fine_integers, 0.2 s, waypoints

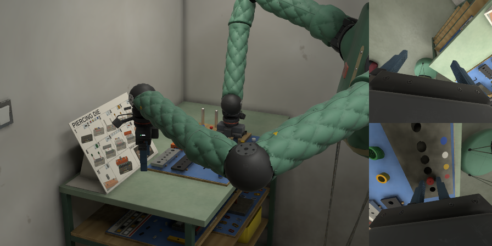R 497 -419 52, 0 0 -100, -91 42 0, 28. L 814 91 247, 0 0 -100, 0 -100 0, 110. Base. Camera 682 1642 960, 0 -94 -35, -100 0 0
49695,-41912,5227,-16963,26428,59,2820,81444,9072,24708,-31392,0,29,11000,0,0,0

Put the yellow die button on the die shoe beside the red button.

49651,-42097,6265,-16994,26449,-37,2821,81400,9057,24744,-31404,0,13,11000,0,0,-1
